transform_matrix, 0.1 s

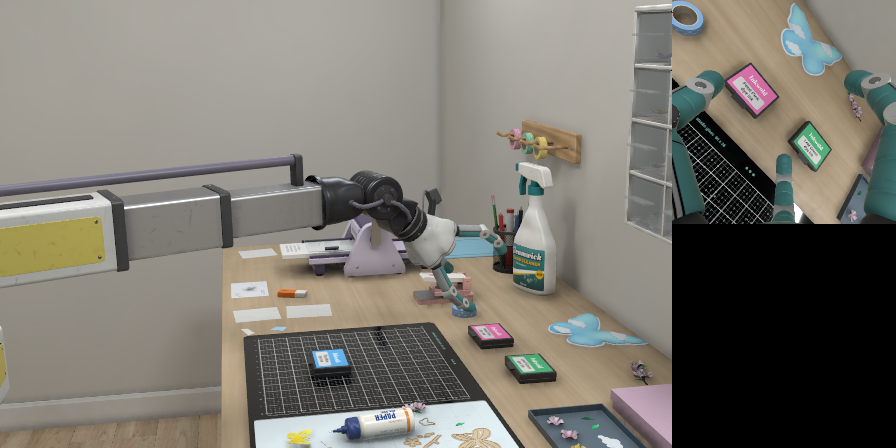R 355 -830 143, 27 -72 -64, -91 -41 6, 112, tips 0 -64 147, 55 32 147, -55 32 147. Camera -968 -439 548, 97 -12 -22, -13 -99 -3
matrix: 0.308 -0.911 0.275 0.355 -0.567 -0.408 -0.716 -0.830 0.764 0.065 -0.642 0.143; gripper: 0.112; thumb: 0.000 -0.064 0.147; index: 0.055 0.032 0.147; middle: -0.055 0.032 0.147

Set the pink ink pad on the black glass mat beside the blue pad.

matrix: 0.317 -0.910 0.267 0.357 -0.586 -0.409 -0.699 -0.833 0.746 0.065 -0.663 0.136; thumb: 0.000 -0.063 0.147; index: 0.056 0.032 0.147; middle: -0.056 0.032 0.147
